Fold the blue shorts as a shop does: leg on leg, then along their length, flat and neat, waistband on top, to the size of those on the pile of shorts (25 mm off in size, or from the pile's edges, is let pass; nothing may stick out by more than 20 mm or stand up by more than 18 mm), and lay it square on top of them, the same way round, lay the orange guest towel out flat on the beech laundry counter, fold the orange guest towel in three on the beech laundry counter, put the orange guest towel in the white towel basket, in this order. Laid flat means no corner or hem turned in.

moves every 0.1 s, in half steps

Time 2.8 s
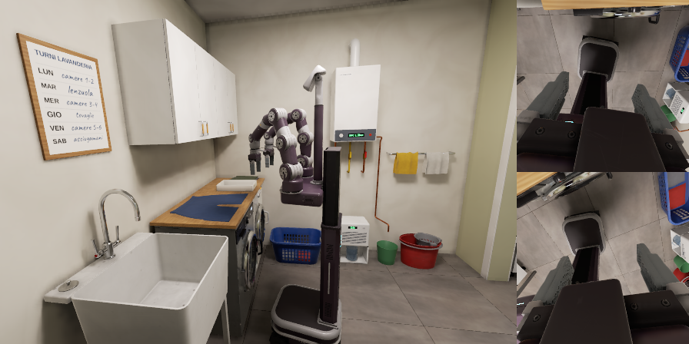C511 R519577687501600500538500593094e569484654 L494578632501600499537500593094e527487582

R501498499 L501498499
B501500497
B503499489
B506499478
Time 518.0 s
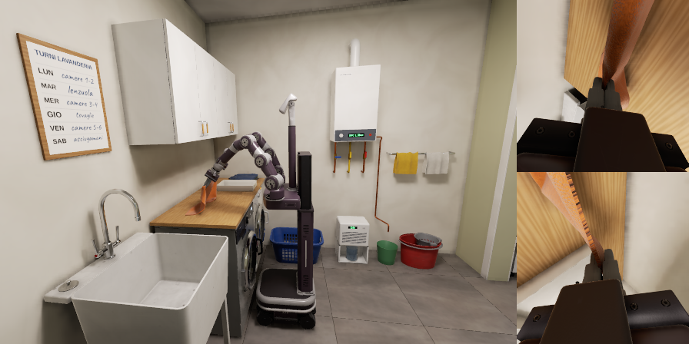C511 R408599749451577540418443508007e497521716 L399610667442582501582558496005e483524638

R567534530498496482500 L584532529500510479500
R562534523496496483500 L575532521499510480500
R560534516496498483500 L569534516499508483500
R562538512495502485500 L564534512499506483500
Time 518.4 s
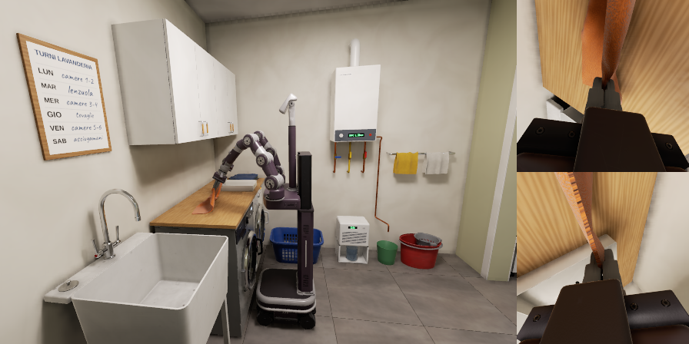C511 R421606755459584537412454507007e501519719 L415617672453588504588547491005e487523640

R566542508494504486500 L563536508499504483500
R570544506494504486500 L563538505499504483500
R574548504494504486500 L563540505498504485500
R575550503494504486500 L563540505498506485500
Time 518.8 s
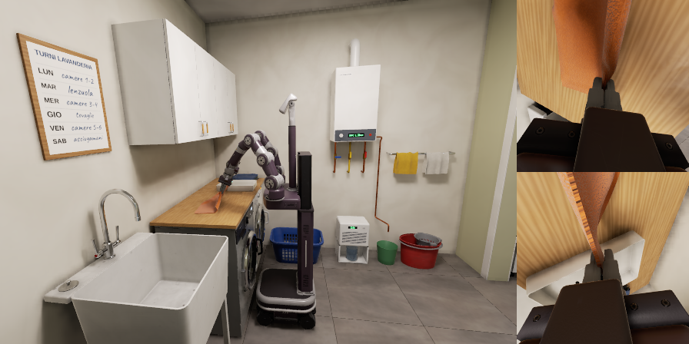C511 R435616757468589533408463511007e503519720 L427625674463593504592538488005e489523641

R574552501494504486500 L561540504498504485500
R575554500495504485500 L560540502498504485500
R575552500495504485500 L560540502498504485500
R575552500494504486500e492506515 L557540502498504485500
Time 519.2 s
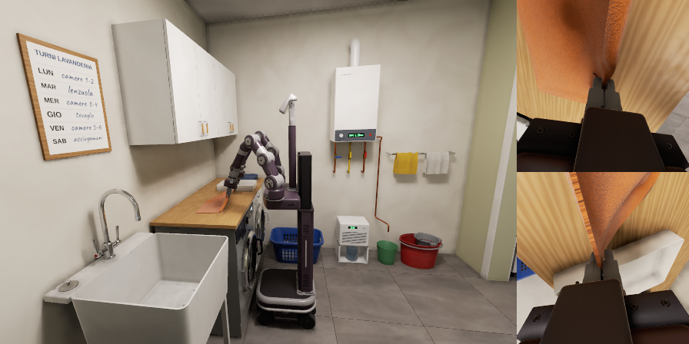C511 R451627757478593530405472515007e504520723 L439633675472596503595528484005e489524644

R572552500494504486500e490508518 L555538501498504485500
R571552499494504486500e487514518 L552538501499504483500
R566548498494504486500e490516518 L548536500499504483500
R562544496496504486500e488516519 L545532500499504486500
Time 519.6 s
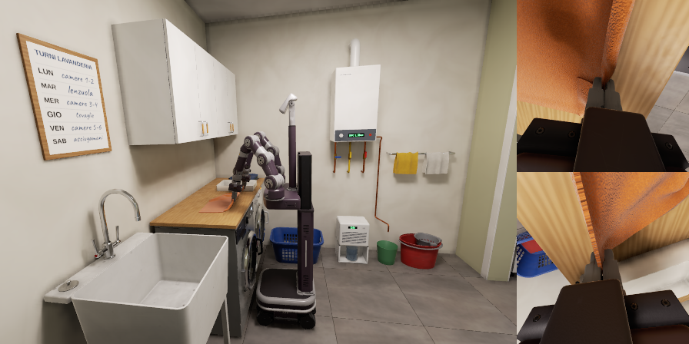C511 R465638757487596526403482519007e502522726 L450641675482598502597518482005e488526648

R556540497496504486500 L541528499499506486500
R551534497494504486500 L538526499498506485500
R545530497494504486500 L533522500498504485500
R538524499495504488500 L527518500496504486500
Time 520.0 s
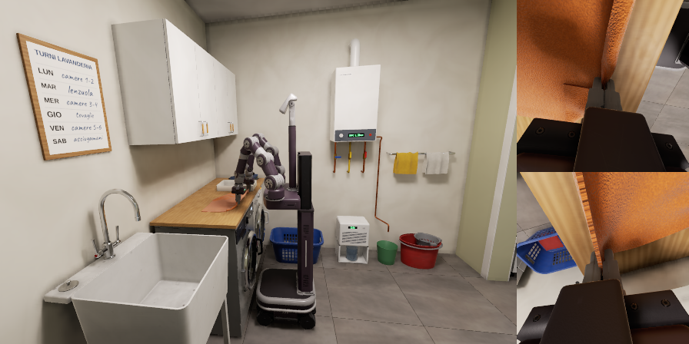C511 R475646757497597522403492522007e499525731 L457647676492600501597508478005e486529651

R523514499497502492500 L517510499498502490500
hold
hold
hold
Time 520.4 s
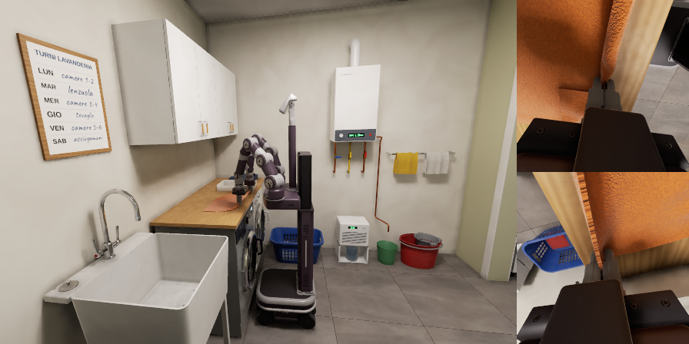C511 R478648757501598521403496523007e498526732 L459648676496600500597504478005e486530652

hold
hold
R501498499 L501498496
hold
hold
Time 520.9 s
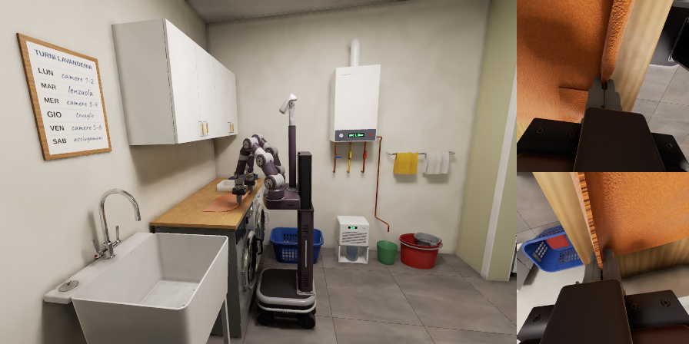C511 R478648757501598521403496523007e498526732 L459648676496600500597504478005e486530651

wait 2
R501498499500500500505
hold
R504498498500500500503
hold
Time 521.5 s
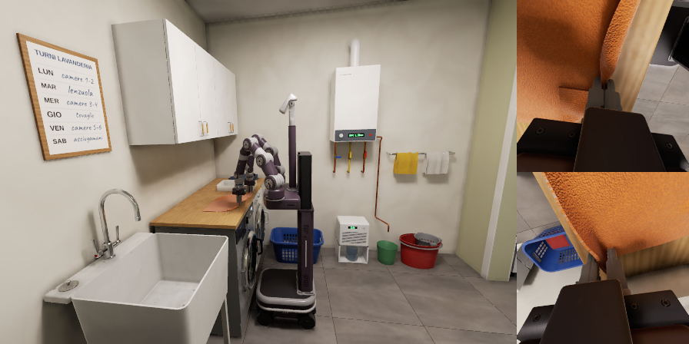C511 R478648757501598521403496523015e498526732 L459648676496600500597504478005e486530652

R503500497500500500508
R503500497
hold
hold
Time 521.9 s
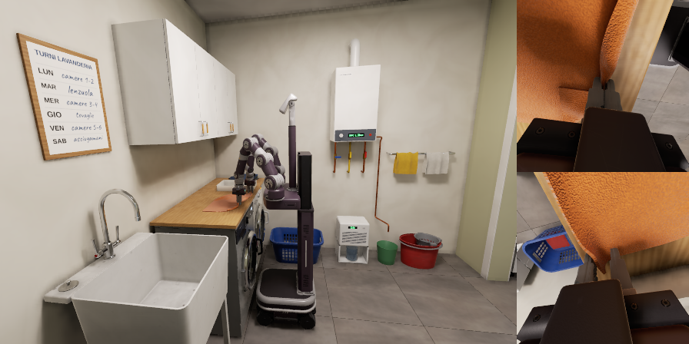C511 R478648757501598521403496523023e498526732 L459648676496600500597504478005e486530652

R504498498500500500507
hold
R508498497
R512498495497500500500
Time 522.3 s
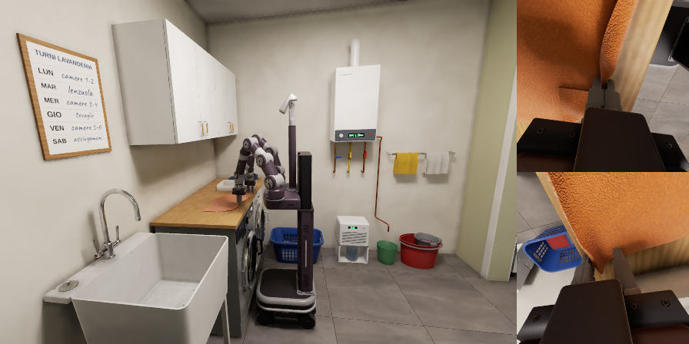C511 R479648757501598520403496523030e498526732 L459648676496600500597504478005e486530652

R518500495493500499500
R527500494493502499500
R532502494493500499500
R534500492493500499500
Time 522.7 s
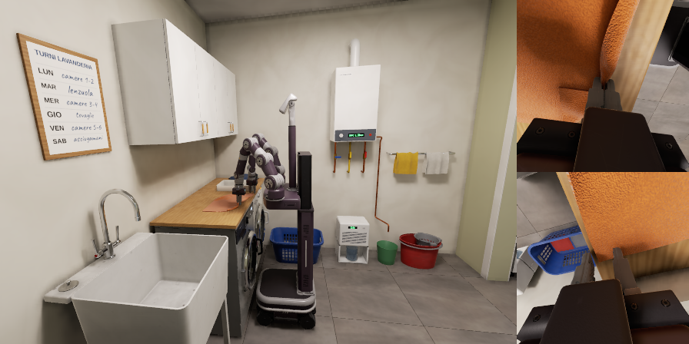C511 R484649756502599516403498523030e500525734 L459648676496600500597504478005e486530652

R529500494493500499500
R521500495493500499500
R511496497
R504486498499500499500
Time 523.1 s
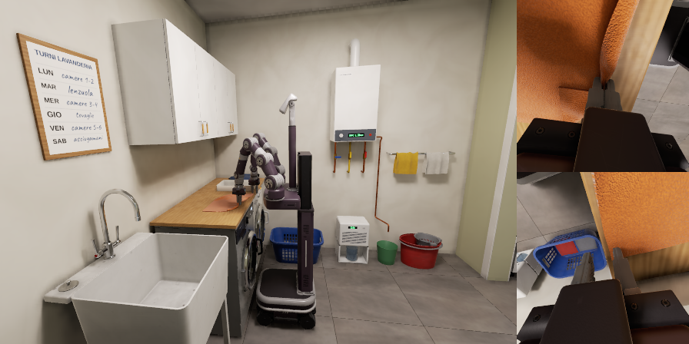C511 R488649755502599511403500523030e501524737 L459648676496600500597504478005e486530652

R500476497
R496466496
R490464496
R487468496
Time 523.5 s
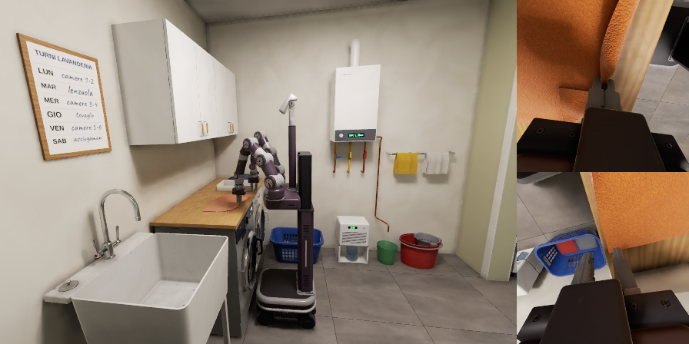C511 R487643755503599511403500523030e505520734 L459648676496600500597504478005e486530652

R484476497499504501496
R478484494497510503500e508500485
R468488493497516503493 Le497500500
R458490490496518502500e485506492
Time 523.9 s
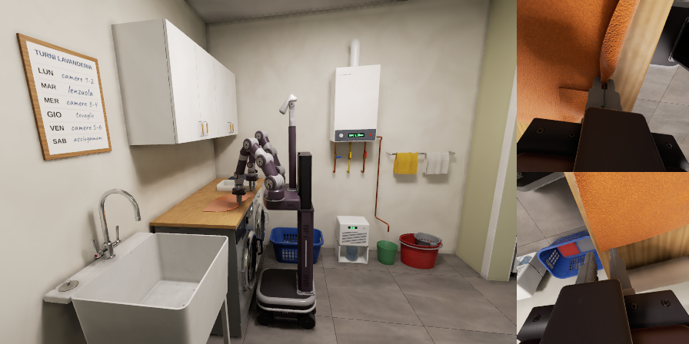C511 R482639755502600509404499529021e506519731 L459648676496600500597504478005e486530651

R446490489497516503496e481510494 Le492494506
R438494488497516503500
R433492488496518504496
R428494487496518504500
